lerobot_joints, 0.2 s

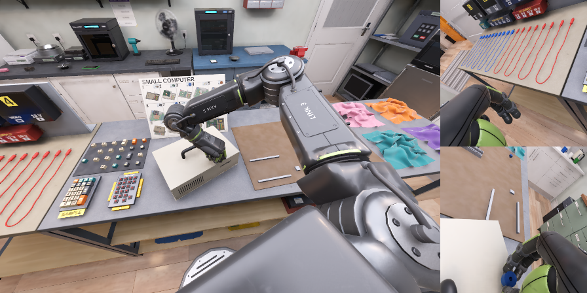R joints 102 24 -117 95 -73 104 12, 413 -182 112, 0 -1 -100, -59 -81 0, 12, tips 13 30 124, 24 58 125, 5 56 125, -10 41 57, -22 41 52. L joints 125 104 -107 130 62 -89 58, 346 469 218, 0 0 -100, -82 -57 0, 39, tips 15 -20 124, 23 -74 126, 6 -74 125, -10 -40 66, -21 -39 60. Torso joints 464. Base. Head -28 48. Camera 92 -34 571, 59 -32 -74, -47 -88 0
{"right_j1.pos": 101.9, "right_j2.pos": 24.0, "right_j3.pos": -116.5, "right_j4.pos": 94.9, "right_j5.pos": -72.9, "right_j6.pos": 104.2, "right_j7.pos": 12.1, "right_grip.pos": 13, "right_thumb_x.pos": 12.9, "right_thumb_y.pos": 30.2, "right_thumb_z.pos": 124.2, "right_index_x.pos": 24.5, "right_index_y.pos": 58.3, "right_index_z.pos": 124.9, "right_middle_x.pos": 5.4, "right_middle_y.pos": 56.4, "right_middle_z.pos": 125.2, "right_ring_x.pos": -9.6, "right_ring_y.pos": 40.6, "right_ring_z.pos": 57.5, "right_little_x.pos": -21.7, "right_little_y.pos": 41.2, "right_little_z.pos": 51.9, "left_j1.pos": 124.9, "left_j2.pos": 104.2, "left_j3.pos": -107.4, "left_j4.pos": 130.1, "left_j5.pos": 62.0, "left_j6.pos": -89.1, "left_j7.pos": 57.8, "left_grip.pos": 41, "left_thumb_x.pos": 14.9, "left_thumb_y.pos": -19.7, "left_thumb_z.pos": 124.1, "left_index_x.pos": 23.2, "left_index_y.pos": -74.0, "left_index_z.pos": 125.7, "left_middle_x.pos": 5.8, "left_middle_y.pos": -74.4, "left_middle_z.pos": 125.5, "left_ring_x.pos": -9.9, "left_ring_y.pos": -39.9, "left_ring_z.pos": 65.9, "left_little_x.pos": -21.4, "left_little_y.pos": -39.2, "left_little_z.pos": 59.5, "t1.pos": 464.0, "forward.pos": 0.0, "left.pos": 0.0, "turn_left.pos": 0.0, "pan.pos": -27.9, "tilt.pos": 47.9}

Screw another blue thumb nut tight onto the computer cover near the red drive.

{"right_j1.pos": 100.2, "right_j2.pos": 26.5, "right_j3.pos": -115.4, "right_j4.pos": 87.4, "right_j5.pos": -62.0, "right_j6.pos": 102.4, "right_j7.pos": 28.4, "right_grip.pos": 0, "right_thumb_x.pos": 18.0, "right_thumb_y.pos": 47.9, "right_thumb_z.pos": 119.1, "right_index_x.pos": 22.6, "right_index_y.pos": 50.6, "right_index_z.pos": 122.1, "right_middle_x.pos": 5.3, "right_middle_y.pos": 49.0, "right_middle_z.pos": 121.8, "right_ring_x.pos": -9.7, "right_ring_y.pos": 40.6, "right_ring_z.pos": 57.6, "right_little_x.pos": -21.6, "right_little_y.pos": 41.9, "right_little_z.pos": 50.5, "left_j1.pos": 124.8, "left_j2.pos": 104.4, "left_j3.pos": -107.5, "left_j4.pos": 130.2, "left_j5.pos": 61.8, "left_j6.pos": -89.0, "left_j7.pos": 57.8, "left_grip.pos": 41, "left_thumb_x.pos": 15.0, "left_thumb_y.pos": -19.5, "left_thumb_z.pos": 124.1, "left_index_x.pos": 23.2, "left_index_y.pos": -73.9, "left_index_z.pos": 125.7, "left_middle_x.pos": 5.9, "left_middle_y.pos": -74.3, "left_middle_z.pos": 125.5, "left_ring_x.pos": -10.0, "left_ring_y.pos": -40.7, "left_ring_z.pos": 65.2, "left_little_x.pos": -21.0, "left_little_y.pos": -39.3, "left_little_z.pos": 59.0, "t1.pos": 465.3, "forward.pos": 0.1, "left.pos": 0.0, "turn_left.pos": 0.0, "pan.pos": -27.9, "tilt.pos": 47.9}
